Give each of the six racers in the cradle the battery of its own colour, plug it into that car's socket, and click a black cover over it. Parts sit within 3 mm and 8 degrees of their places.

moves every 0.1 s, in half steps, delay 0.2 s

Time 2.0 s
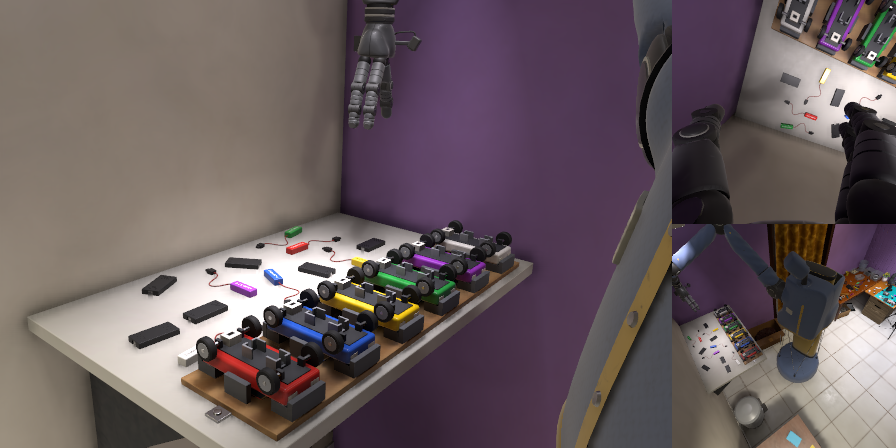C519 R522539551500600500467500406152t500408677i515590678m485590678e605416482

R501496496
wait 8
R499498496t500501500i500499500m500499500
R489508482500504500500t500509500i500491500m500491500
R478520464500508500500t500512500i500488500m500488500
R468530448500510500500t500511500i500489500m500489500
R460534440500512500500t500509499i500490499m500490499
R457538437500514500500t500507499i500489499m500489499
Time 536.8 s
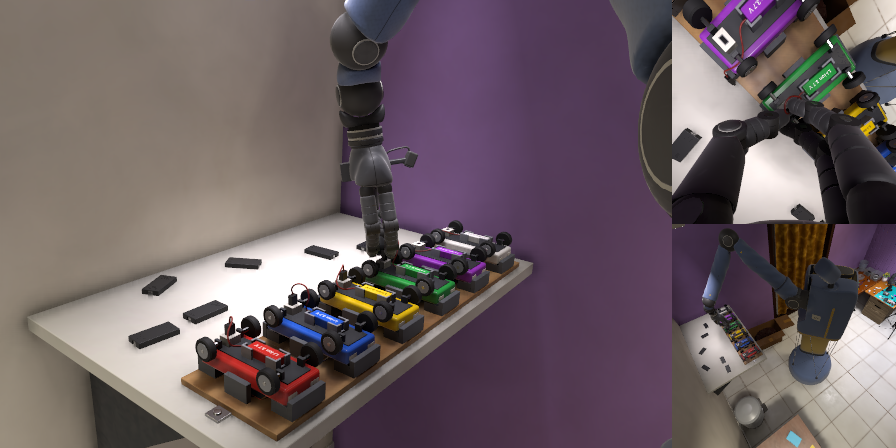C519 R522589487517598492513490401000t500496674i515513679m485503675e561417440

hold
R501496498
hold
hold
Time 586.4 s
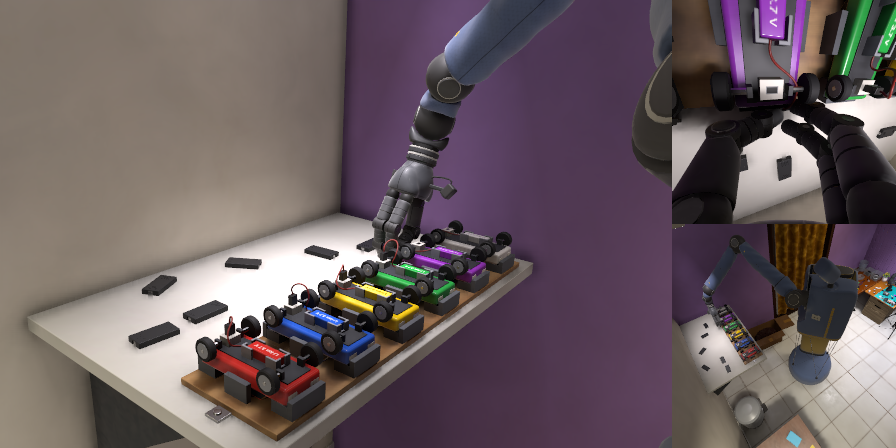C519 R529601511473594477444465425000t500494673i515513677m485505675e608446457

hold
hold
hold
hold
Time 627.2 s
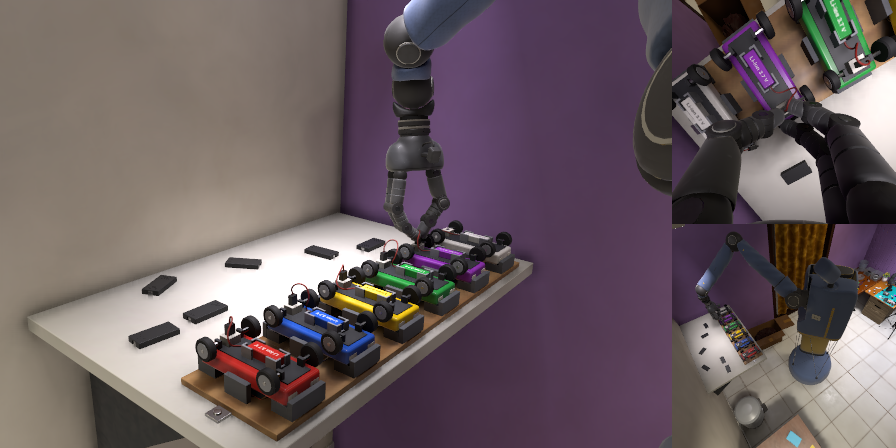C519 R541589510508598483405503470000t500489675i515511678m485506677e595435453

Rm500499500
R501496498
hold
Ri500495498
hold
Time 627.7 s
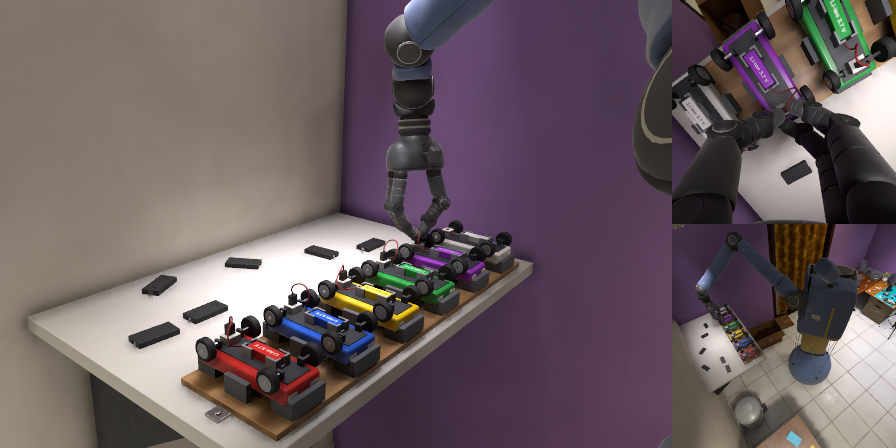C519 R541589510508598483405502470000t500490675i515511678m485505677e595435453

hold
R501500496t500501500i500498499m500502500
R499502496t500496501i500503500m500507501
Rt500492501i500507500m500511501
Rt500492501m500510501
R501500498t500493501i500506501
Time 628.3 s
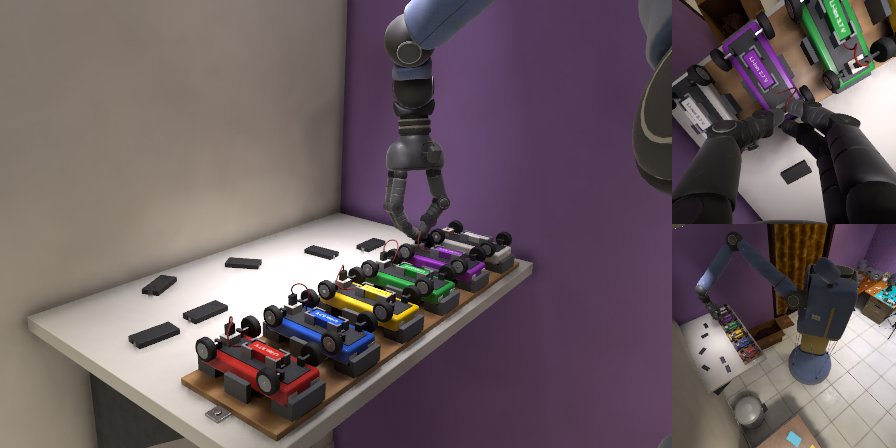C519 R541589510508598484405502470002t500487676i515512678m485511678e595435453

hold
Rt500499500i500501500
Rm500501500
R501496498
R501496498
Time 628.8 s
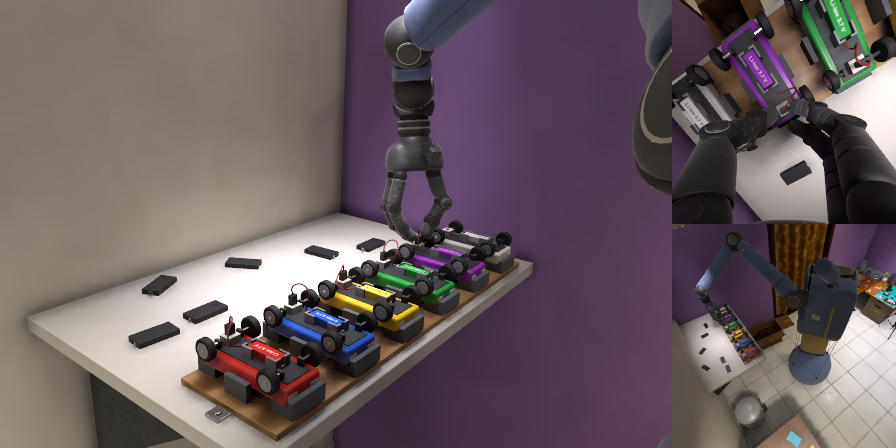C519 R541589510508598483405502470014t500480677i515517678m485517678e595435453

R501494498
R498490499
R490488505
R484488512
R473486519
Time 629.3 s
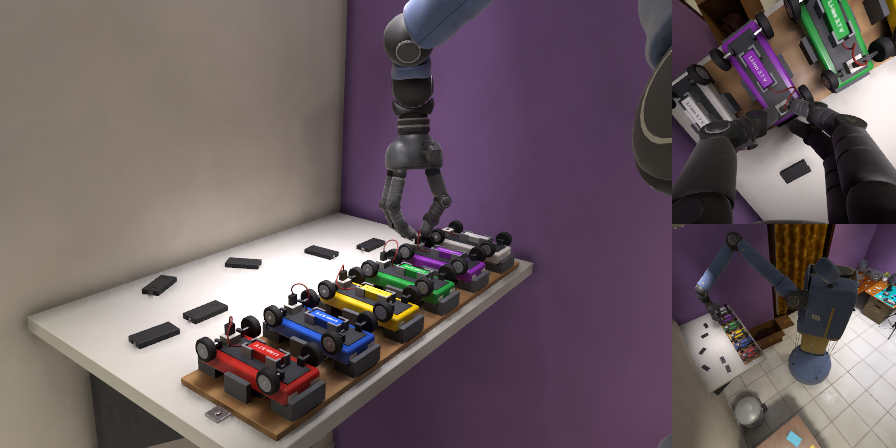C519 R540588511508598483405502470015t500480677i515517678m485518678e594435453

R465482527
R471492533503486505500
R484510539507468511500
R494522542511456512500
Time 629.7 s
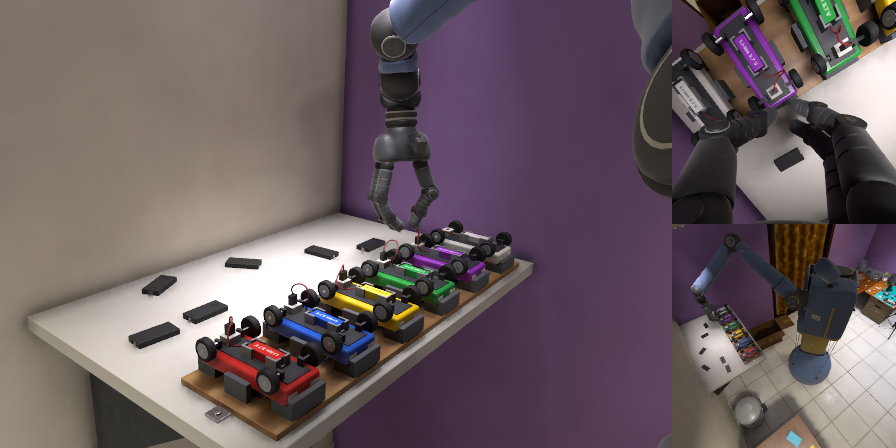C519 R533586518506599485407500463015t500480677i515517678m485518678e589436455

R494524542511452512500
R491524543514450510500
R494524542514452508500
R496518534512462508500
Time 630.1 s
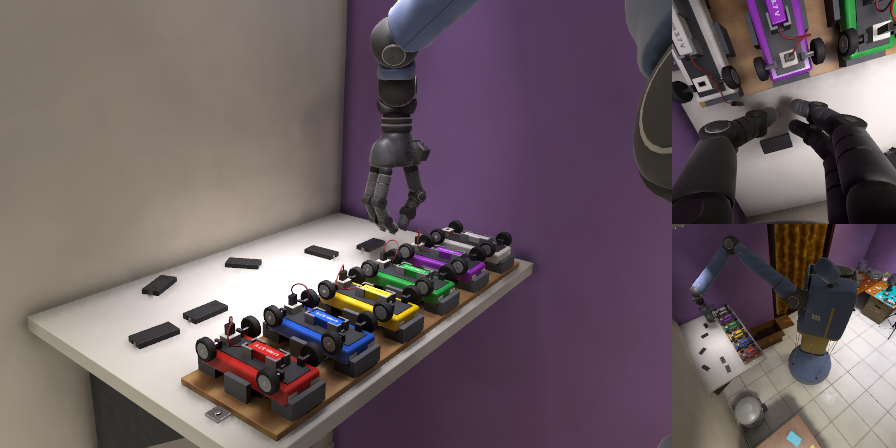C519 R531592528503600494425498433015t500480677i515517678m485518678e586438457

R497512524509472505500
R498504512505484504500
R501500504504494501500
hold
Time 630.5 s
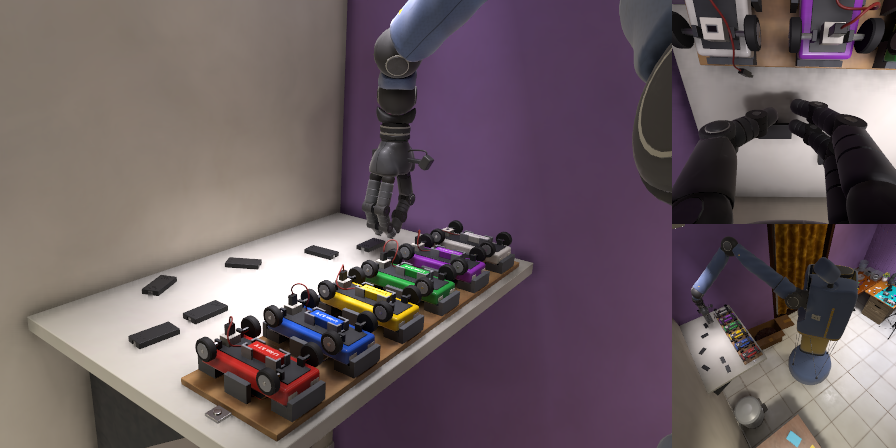C519 R530595533500600499439499421015t500480677i515517678m485518678e584439457

hold
Rt500498500i500503500m500503500
Rt500489500i500511500m500511500
Rt500483500i500517500m500517500
Ri500515500
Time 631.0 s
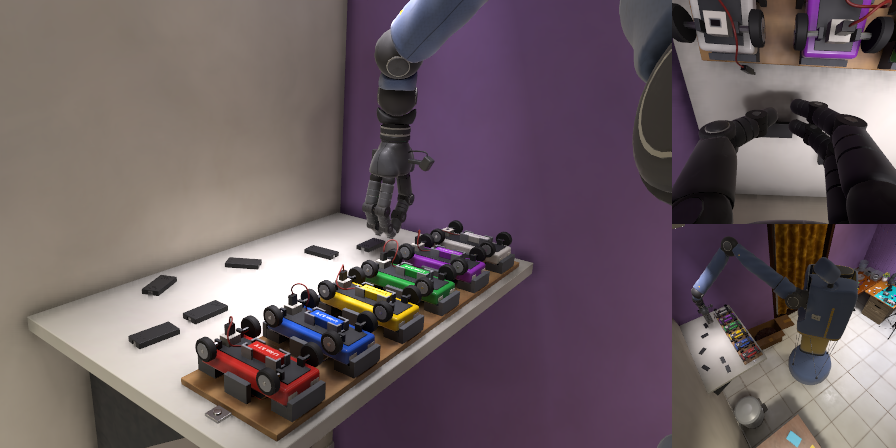C519 R530595533500600500439500421020t500478677i515520678m485521678e584439457

hold
hold
hold
hold
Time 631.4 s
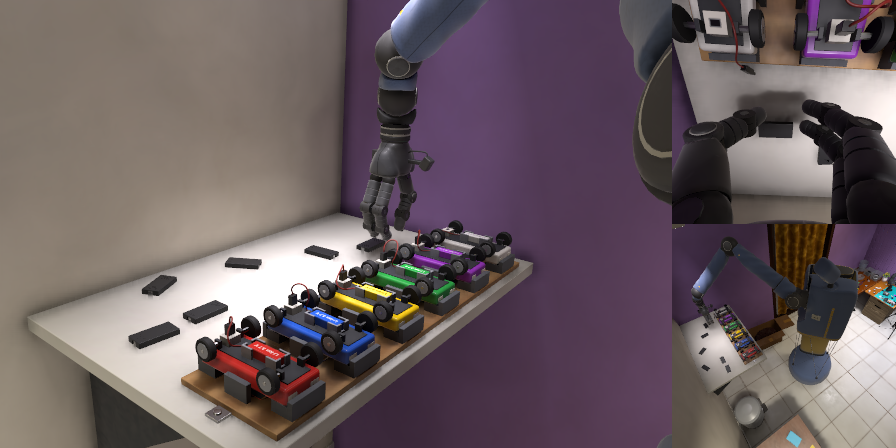C519 R530595533500600500438500421048t500464677i515534678m485534678e584439457

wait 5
R515500500496500507500
R532504505492500514500
R547508510490500520500
R553510512489500524500
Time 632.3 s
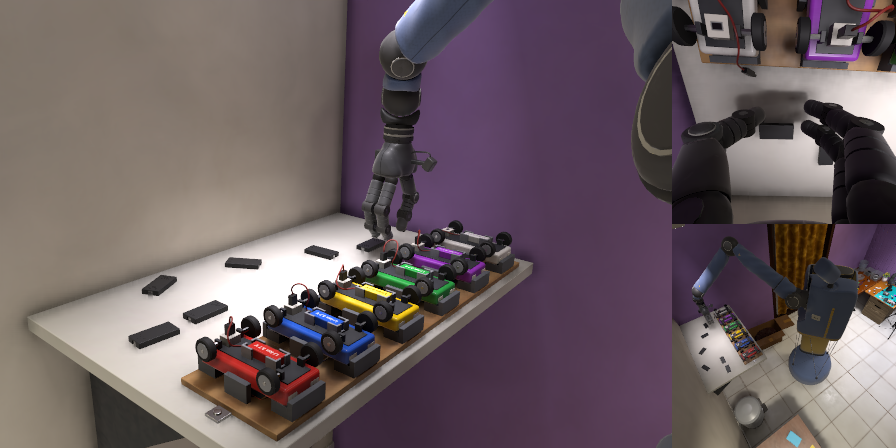C519 R533596533496600497438495421049t500463677i515535678m485535678e589440458

R554514508489500524500
R553518504490500520500
R542522498494500513500
R530522492498500508500
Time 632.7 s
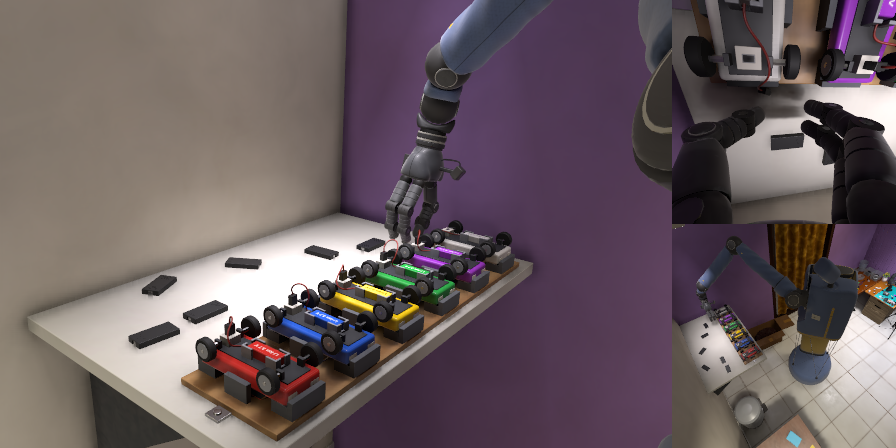C519 R545600535479597488441478422049t500463677i515535678m485535678e603446458

R514516490499500502500
hold
hold
hold
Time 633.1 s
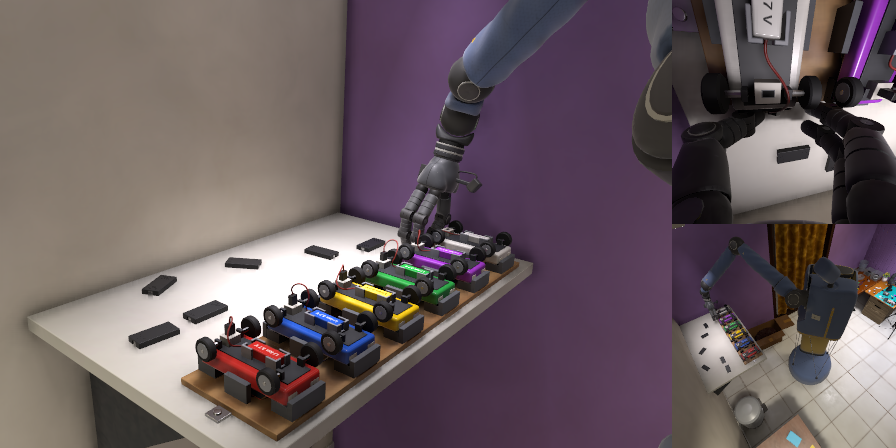C519 R547603534477596488441476423049t500463677i515535678m485535678e607448458

hold
hold
hold
R500496500
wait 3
R499498498t500505500i500495500m500495500
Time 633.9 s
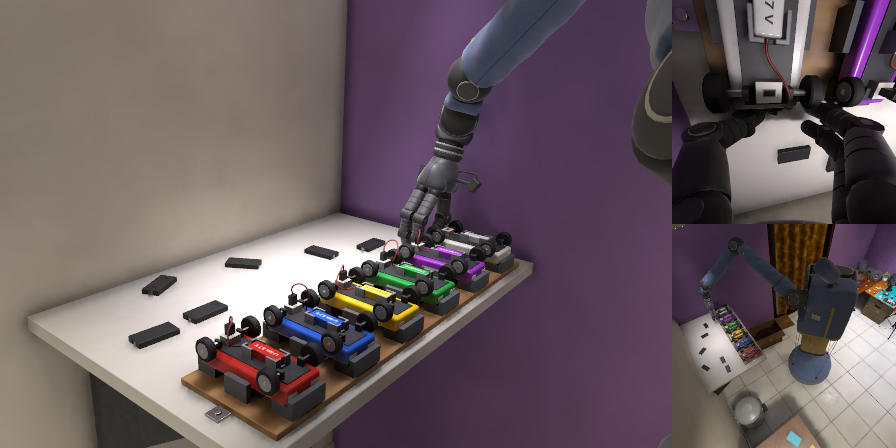C519 R547603534477597488441476423049t500463677i515535678m485535678e607448459

R497498497
Rt500505500m500495500
Rt500505500i500495500m500495500
Rt500505500i500496500m500495500
Rt500505500i500495500m500495500
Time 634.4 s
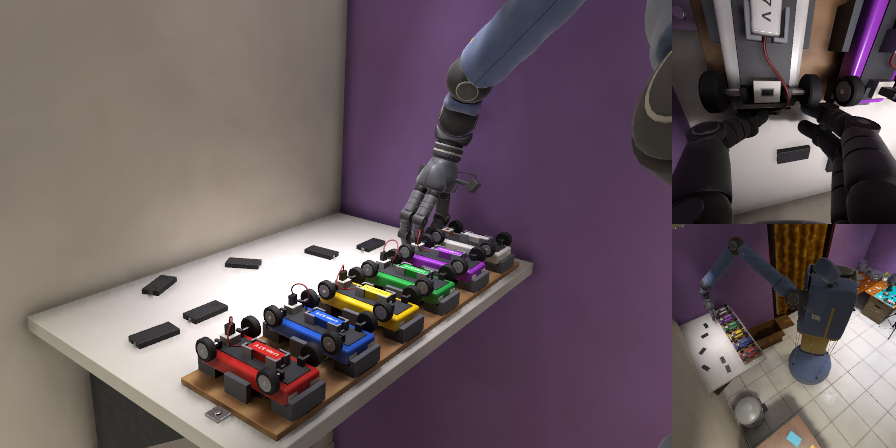C519 R547604534477597488441476423036t500470677i515529678m485529678e606449459

Rt500505500i500496500m500495500
Rt500505500i500496500m500495500
Rt500505500i500496500m500495500
Rt500505500i500496500m500495500
